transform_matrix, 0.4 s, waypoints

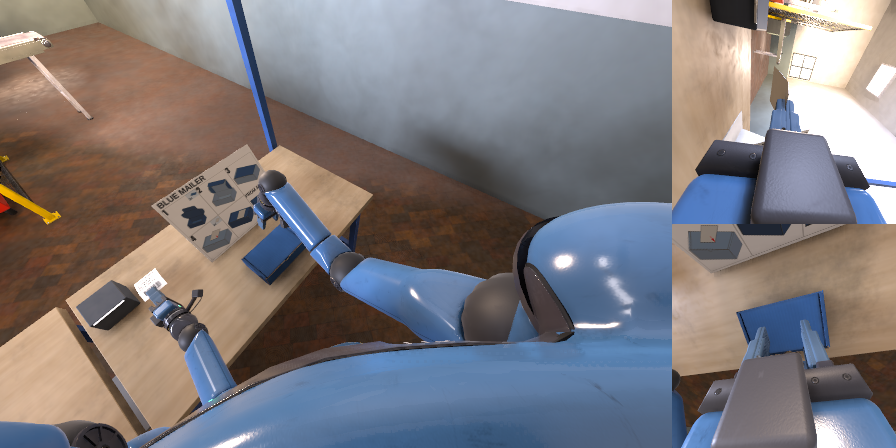R 618 73 204, 18 26 -95, 53 -84 -13, 46. L 493 476 140, 80 60 -3, 2 1 100, 0. Base. Head -17 56. Camera 98 -21 881, 53 -16 -83, -29 -96 0
right matrix: 0.828 0.529 0.183 0.618 0.479 -0.839 0.259 0.073 0.291 -0.127 -0.948 0.204; gripper: 0.046
left matrix: -0.595 0.023 0.803 0.493 0.804 0.012 0.595 0.476 0.004 1.000 -0.026 0.140; gripper: 0.000
base: 0.000 0.000 0.000
head: -0.299 0.978

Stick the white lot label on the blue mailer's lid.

right matrix: 0.777 0.582 0.240 0.635 0.557 -0.814 0.165 0.108 0.292 0.005 -0.956 0.189
left matrix: -0.590 0.036 0.807 0.506 0.808 0.024 0.589 0.387 0.002 0.999 -0.043 0.142
head: -0.296 0.978
